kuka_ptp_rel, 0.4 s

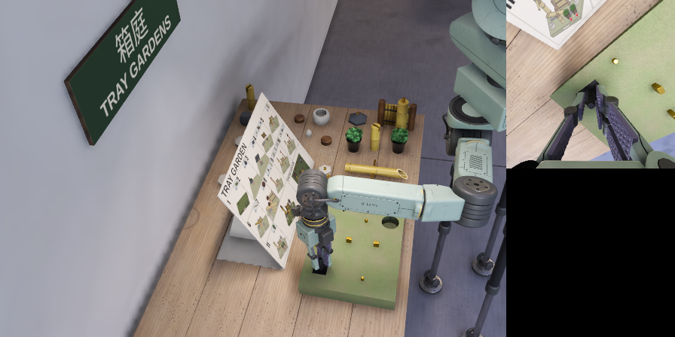R joints -60 107 84 87 78 100 46, 755 160 919, -2 10 -100, -96 -26 -1, 17. Torso joints 589. Base. Camera 1095 949 2091, -18 -70 -69, -94 33 -10

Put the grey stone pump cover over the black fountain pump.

PTP_REL {A1 0.01, A2 0.19, A3 -0.15, A4 -0.14, A5 -0.16, A6 0.18, A7 0.07}
GRIP(22.5)
